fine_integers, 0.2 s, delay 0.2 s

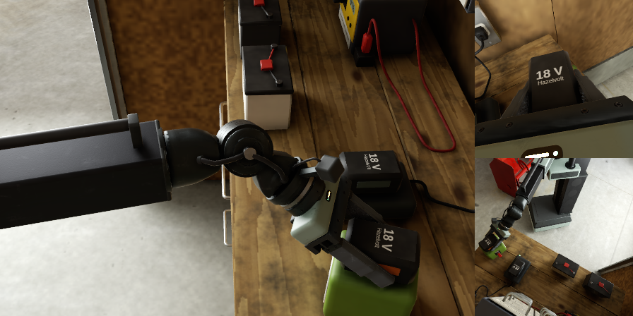R 665 707 128, 73 34 -58, 45 -89 3, 66. Camera 819 244 784, -48 51 -72, 73 68 0
66533,70749,12778,-25714,-6270,-13280,6590

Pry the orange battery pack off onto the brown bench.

66603,71008,12816,-26288,-7276,-14044,6216
